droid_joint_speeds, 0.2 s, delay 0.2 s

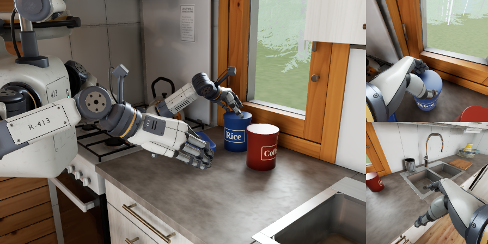R joints 80 87 -68 130 76 -47 71, 436 -194 238, 22 56 -80, 97 -19 13, 96, tips 15 -12 123, 21 103 125, 4 106 126, -12 107 122, -28 104 103. L joints 41 20 -2 85 -23 -84 87, 596 402 151, 61 11 -79, -3 -99 -15, 65, tips 20 -7 125, 21 -87 125, 4 -88 125, -9 -89 121, -27 -87 110. Torso joints 622. Camera 507 -868 534, -9 94 -32, 100 9 -2

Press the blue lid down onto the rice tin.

[0.00, 0.01, 0.00, 0.00, 0.01, 0.02, -0.01, 0.00, 0.000, 0.000, 0.000, 0.000, 0.000, 0.000, 0.000, 0.000, 0.000, 0.000, 0.000, 0.000, 0.000, 0.000, 0.000, 0.17, 0.01, 0.01, 0.06, 0.01, -0.18, -0.15, 0.28, -0.005, 0.001, 0.000, 0.000, 0.000, 0.000, 0.000, 0.000, 0.000, 0.000, 0.000, 0.000, 0.000, 0.000, 0.000, 0.001]
